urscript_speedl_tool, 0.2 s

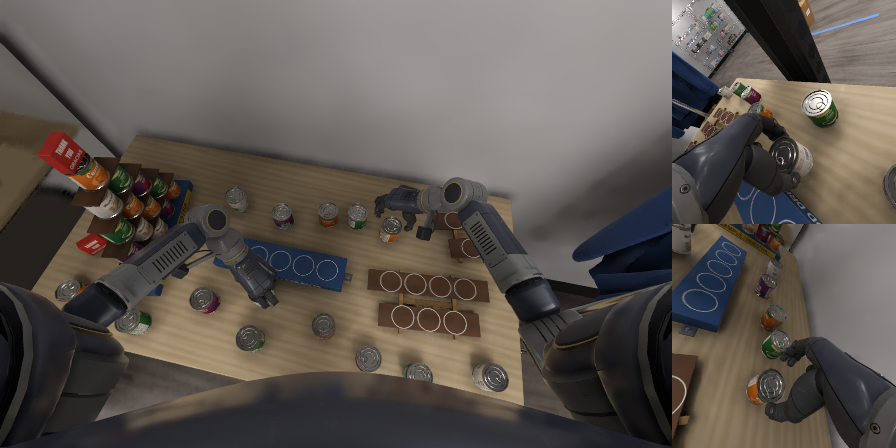R 156 722 377, 0 100 0, -83 0 56, 68, tips 15 6 124, 23 89 125, 6 88 125, -10 40 66, -21 39 60. L -190 745 187, 0 100 0, -71 0 70, 50, tips 16 -15 124, 24 -79 125, 6 -80 125, -10 -40 63, -21 -39 57. Base. Head 0 63. Camera 811, 0 89 45, 100 0 0

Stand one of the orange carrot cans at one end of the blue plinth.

speedl(in_tool([0.000, 0.000, 0.000, 0.00, 0.00, 0.00]), a=5) # right
rq_move(75) # right
set_thumb([0.000, 0.000, 0.000]) # right
set_index([0.000, 0.000, 0.000]) # right
set_middle([0.000, 0.000, 0.000]) # right
set_ring([0.000, 0.000, 0.000]) # right
set_little([0.000, 0.000, 0.000]) # right
speedl(in_tool([-0.023, 0.008, -0.039, 0.03, -0.03, -0.62]), a=5) # left
rq_move(162) # left
set_thumb([0.000, 0.000, 0.000]) # left
set_index([0.000, 0.000, 0.000]) # left
set_middle([0.000, 0.000, 0.000]) # left
set_ring([0.000, 0.001, -0.007]) # left
set_little([0.003, 0.000, -0.008]) # left
set_base([0.000, 0.000, 0.00])
set_head([0.00, 0.00])
